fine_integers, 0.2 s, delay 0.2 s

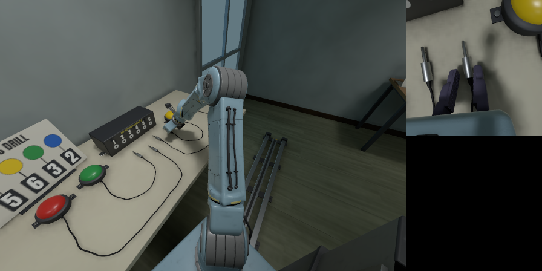R 619 -200 33, 61 16 -78, 26 -96 1, 24. Base. Camera 2 127 557, 56 -51 -65, -68 -73 0
61939,-19960,3337,-28640,-3876,-10084,2367,0,0,0

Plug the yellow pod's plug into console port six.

62191,-19515,1653,-28641,-3878,-10081,2367,-7,25,1
